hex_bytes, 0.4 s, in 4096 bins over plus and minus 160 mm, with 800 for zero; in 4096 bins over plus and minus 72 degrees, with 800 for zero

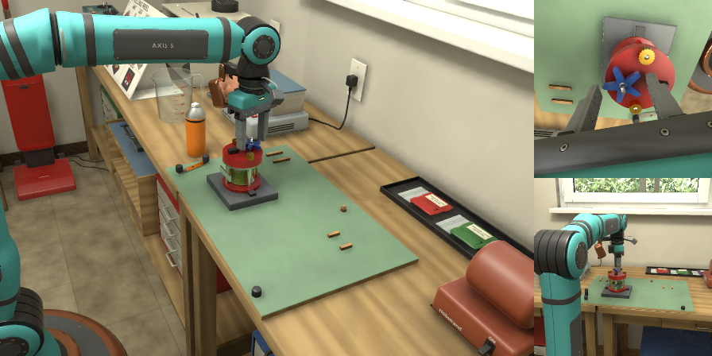R -8 478 951, 1 100 0, -67 0 -74, 57. Camera 621, 3 52 85, 100 -6 0

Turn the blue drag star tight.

8008008008028007E4A82
